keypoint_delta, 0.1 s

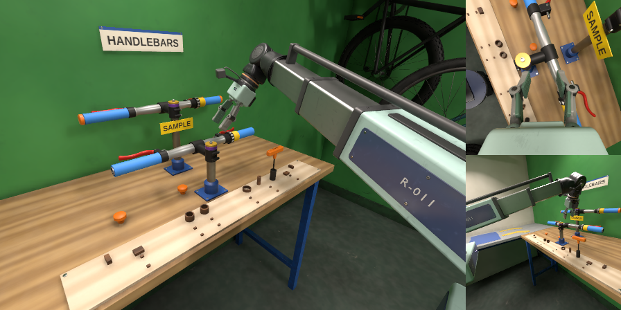R -32 216 716, -56 82 -12, -40 -14 91, 49. Base. Camera 1242, 1 42 91, 100 -3 0

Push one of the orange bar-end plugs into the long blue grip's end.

R478520442473480492481482495
